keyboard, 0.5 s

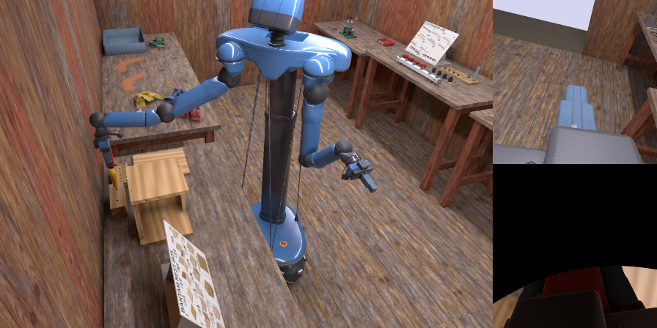R -686 1099 1517, 2 100 1, -33 0 94, 46. L 518 942 1116, 38 27 -89, -92 0 -39, 0. Base. Camera 1300, 1 60 80, 100 -2 0

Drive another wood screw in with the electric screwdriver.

R> d1 f10 x10
